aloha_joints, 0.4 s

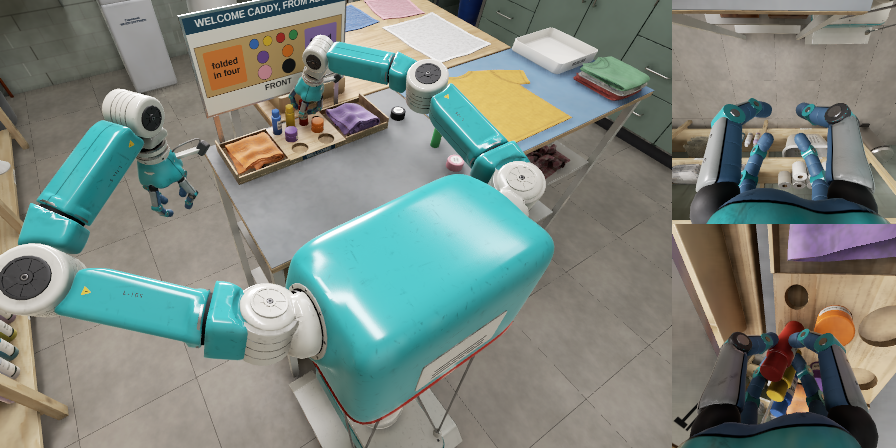R joints 105 30 -91 45 102 -70 -98, 691 -133 71, 34 6 -94, -67 71 -20, 23, tips 0 -18 123, 16 0 122, 0 19 123, -22 0 123. L joints 90 78 -55 107 -70 107 -82, 421 317 158, -1 -1 -100, -72 -70 1, 40, tips 0 27 123, 27 0 123, 0 -27 123, -27 0 123. Torso joints 325. Base. Camera -200 326 747, 52 -35 -78, -53 -85 2
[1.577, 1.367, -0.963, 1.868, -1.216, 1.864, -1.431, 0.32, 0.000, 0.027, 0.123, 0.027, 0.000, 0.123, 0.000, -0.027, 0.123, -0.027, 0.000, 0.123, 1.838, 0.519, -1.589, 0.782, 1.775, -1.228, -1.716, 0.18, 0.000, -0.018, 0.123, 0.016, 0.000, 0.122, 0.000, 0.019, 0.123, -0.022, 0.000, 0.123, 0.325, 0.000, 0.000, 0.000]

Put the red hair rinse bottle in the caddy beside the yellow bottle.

[1.577, 1.368, -0.962, 1.868, -1.216, 1.864, -1.431, 0.32, 0.000, 0.027, 0.123, 0.027, 0.000, 0.123, 0.000, -0.027, 0.123, -0.027, 0.000, 0.123, 1.830, 0.520, -1.589, 0.788, 1.770, -1.220, -1.713, 0.06, 0.000, -0.013, 0.121, 0.012, 0.000, 0.120, -0.002, 0.012, 0.120, -0.016, 0.000, 0.120, 0.325, 0.000, 0.000, 0.000]
